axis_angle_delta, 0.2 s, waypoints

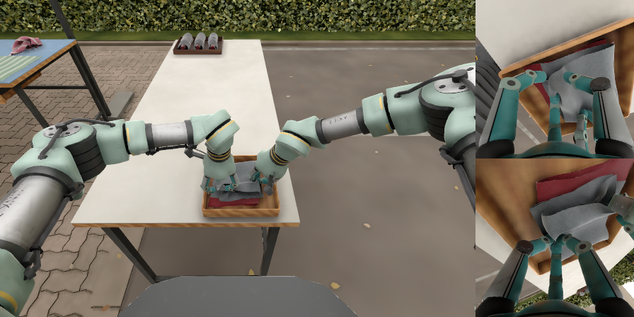R 572 -63 866, 26 31 -91, 59 70 41, 0, tips 0 -8 148, 7 5 149, -4 6 148. L 537 57 875, 11 6 -99, 98 17 12, 33, tips 0 24 147, 21 -12 146, -21 -12 147. Base. Head 0 45. Camera 109 0 1422, 70 0 -71, 0 -100 0

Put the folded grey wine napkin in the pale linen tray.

right position: 0.0 0.0 0.0; gripper: 1.3; thumb: 0.0 1.8 -1.0; index: -2.1 -1.3 -1.5; middle: 1.9 -1.4 -1.4
left position: 0.0 0.0 0.5; gripper: 3.3; thumb: 0.0 0.1 0.0; index: 0.0 0.0 0.0; middle: -0.1 0.0 0.0
base: 0.0 0.0 0.0
head: 0.1 0.0
